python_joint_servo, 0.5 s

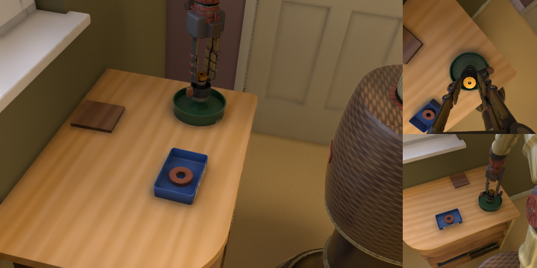R joints 18 24 39 85 0 32 -160, 569 -176 850, 0 1 -100, -63 -77 0, 41. Torso joints 254. Base. Camera 349 854 1479, 15 -76 -63, -97 -25 7
arm.servo_j([0.320, 0.413, 0.675, 1.490, 0.008, 0.565, -2.784])
arm.gripper.move(0.041)
torso.move(0.254)
base.move(0.000, 0.000, 0.000)

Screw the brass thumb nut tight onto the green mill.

arm.servo_j([0.320, 0.414, 0.674, 1.488, 0.007, 0.568, -2.940])
arm.gripper.move(0.023)
